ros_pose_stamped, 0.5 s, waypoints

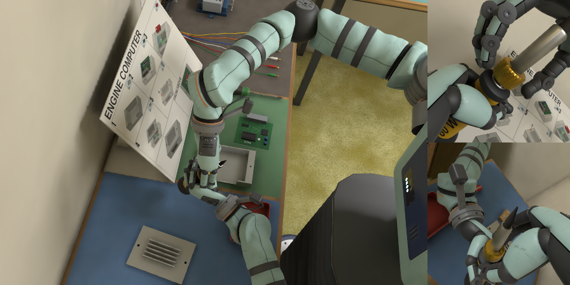R 484 -45 992, 0 -11 -99, -9 99 -11, 37, tips 12 14 104, 17 64 105, 3 65 106. L 520 -84 956, 37 -92 13, -91 -39 -15, 0, tips 12 -39 101, 17 -35 103, 3 -37 102. Base. Camera 458 321 1736, 3 -51 -86, -98 -17 6
right_pose: {position: {x: 0.4838, y: -0.0453, z: 0.9918}, orientation: {x: 0.047, y: -0.997, z: 0.057, w: 0.002}}
right_gripper: {position: 0.0373}
right_thumb: {thumb_x: 0.0124, thumb_y: 0.0142, thumb_z: 0.1039}
right_index: {index_x: 0.0175, index_y: 0.0638, index_z: 0.1049}
right_middle: {middle_x: 0.0030, middle_y: 0.0645, middle_z: 0.1056}
left_pose: {position: {x: 0.5198, y: -0.0840, z: 0.9555}, orientation: {x: 0.516, y: -0.410, z: 0.653, w: 0.372}}
left_gripper: {position: 0.0000}
left_thumb: {thumb_x: 0.0116, thumb_y: -0.0394, thumb_z: 0.1007}
left_index: {index_x: 0.0172, index_y: -0.0355, index_z: 0.1028}
left_middle: {middle_x: 0.0034, middle_y: -0.0372, middle_z: 0.1024}
base: {forward: 0.0000, left: 0.0000, turn_left: 0.000}

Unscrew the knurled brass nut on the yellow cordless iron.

right_pose: {position: {x: 0.4827, y: -0.0465, z: 0.9912}, orientation: {x: -0.339, y: -0.932, z: -0.128, w: -0.010}}
right_gripper: {position: 0.0374}
right_thumb: {thumb_x: 0.0124, thumb_y: 0.0133, thumb_z: 0.1041}
right_middle: {middle_x: 0.0030, middle_y: 0.0640, middle_z: 0.1051}
left_pose: {position: {x: 0.5196, y: -0.0844, z: 0.9558}, orientation: {x: 0.517, y: -0.410, z: 0.653, w: 0.372}}
left_thumb: {thumb_x: 0.0264, thumb_y: -0.0692, thumb_z: 0.0798}
left_index: {index_x: 0.0142, index_y: -0.0091, index_z: 0.0822}
left_middle: {middle_x: 0.0049, middle_y: -0.0280, middle_z: 0.0964}
